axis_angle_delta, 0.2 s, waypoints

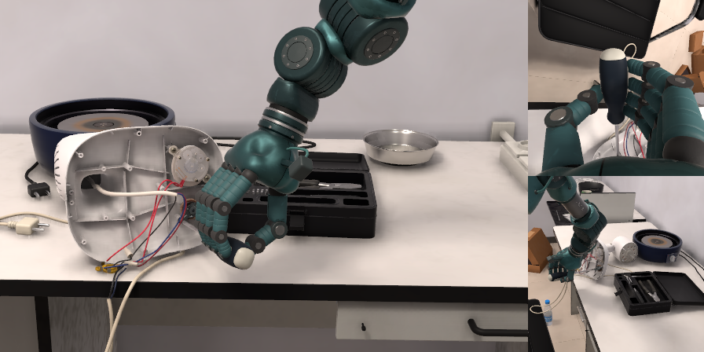R 382 435 90, -32 39 -86, -28 83 48, 24, tips 0 -23 145, 35 18 146, 12 20 146, -12 18 146, -35 16 146. Camera -571 403 510, 94 -1 -33, 0 -100 2

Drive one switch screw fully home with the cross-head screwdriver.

position: 0.1 -0.1 0.0; rotation: 0.91 0.38 -0.15 6.9; gripper: 0.9; thumb: 0.0 2.7 -1.1; index: 0.0 -1.2 -0.4; middle: 0.0 -1.4 -0.5; ring: 0.0 -1.1 -0.4; little: 0.0 -0.9 -0.3
